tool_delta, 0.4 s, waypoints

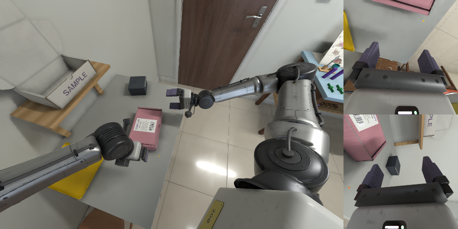R -7 465 372, -99 14 10, -14 -99 1, 94. L -152 463 97, 0 100 0, 100 0 -8, 94. Base. Camera 635, 0 85 52, 100 0 0

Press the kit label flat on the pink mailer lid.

done
